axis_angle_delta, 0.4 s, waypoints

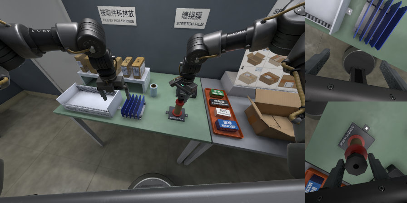R 540 -192 166, 0 0 -100, 82 57 0, 51. L 513 168 212, 0 0 -100, 0 -100 0, 110. Base. Camera 129 -3 596, 67 -3 -74, -5 -100 0

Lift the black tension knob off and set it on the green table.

right position: 0.0 -0.1 -0.1; rotation: 0.00 0.00 -1.00 57.4
left position: 0.0 0.0 0.0
base: 0.0 0.0 0.0
